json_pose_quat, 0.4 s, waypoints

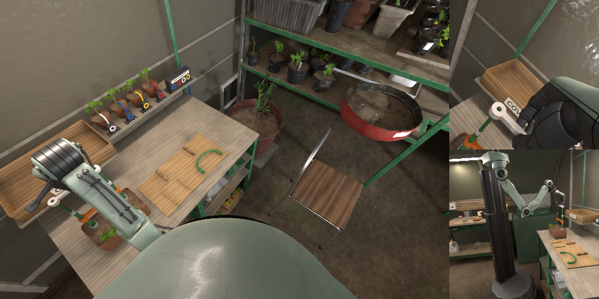R 378 478 339, 3 5 -100, 43 90 5, 7, tips 20 42 148, 28 70 150, 6 66 149, -16 62 145. Base. Camera 102 1 929, 58 1 -81, 1 -100 0
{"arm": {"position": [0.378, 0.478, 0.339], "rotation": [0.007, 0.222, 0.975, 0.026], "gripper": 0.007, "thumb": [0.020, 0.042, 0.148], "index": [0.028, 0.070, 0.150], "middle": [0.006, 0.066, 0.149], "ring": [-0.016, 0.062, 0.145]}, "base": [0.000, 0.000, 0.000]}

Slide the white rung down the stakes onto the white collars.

{"arm": {"position": [0.378, 0.477, 0.300], "gripper": 0.000, "thumb": [0.021, 0.059, 0.142], "index": [0.027, 0.061, 0.147], "middle": [0.005, 0.060, 0.146], "ring": [-0.015, 0.061, 0.145]}}
